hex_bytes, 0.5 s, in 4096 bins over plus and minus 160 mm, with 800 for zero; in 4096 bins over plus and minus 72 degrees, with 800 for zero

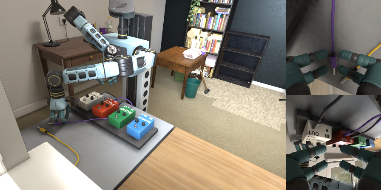R -177 474 901, -1 60 -80, 100 0 -1, 23, tips 19 -20 109, 19 20 109, -19 20 109, -19 -19 109. L -350 568 683, 1 100 -10, 8 -10 -99, 19, tips 19 18 109, 19 -17 109, -19 -18 109, -19 18 109. Base. Camera 1324, 3 50 86, 100 -6 0

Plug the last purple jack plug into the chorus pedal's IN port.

8018017FB800800800CA78008008008008008008008008008008008007FB7FC8B38037FF7D5F558007908008008618028008667FE800791803800800800
